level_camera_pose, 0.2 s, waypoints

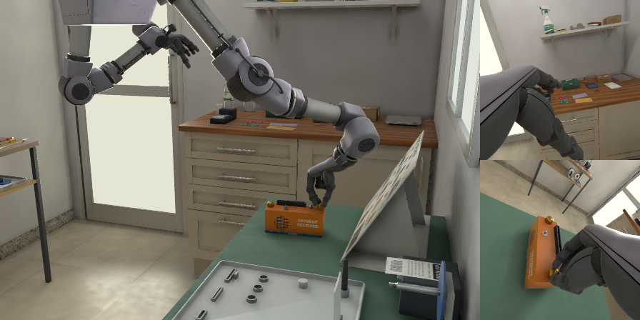R 218 455 1255, 0 100 0, -75 0 66, 8, tips 15 35 124, 21 59 125, 5 58 124, -11 40 66, -27 38 60. L -183 98 1850, 58 77 26, -14 41 -90, 96, tips 15 13 123, 26 -106 124, 5 -107 125, -16 -106 122, -40 -102 103. Base. Camera 550, 0 26 97, 100 1 0
R555614564500600500425500566008t500500500i500500500m500500500r500500500l500500500 L454524713558577526486541410096t500500500i500500500m500500500r500500500l500500500 B500500500

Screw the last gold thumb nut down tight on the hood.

R554615563500600500446501584008m500501501r500499499l500500499 L454525712558577526486541410096t499500500i500501500
